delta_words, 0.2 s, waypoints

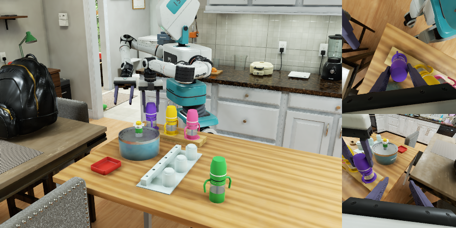R -276 560 1780, -2 62 -79, -100 0 3, 75. L -110 578 1694, 0 100 -1, 99 0 14, 59. Base. Camera 715, 0 33 94, 100 0 0

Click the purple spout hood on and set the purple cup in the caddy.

R right 0 L down 1 tipaway 0 open 15 B500500500
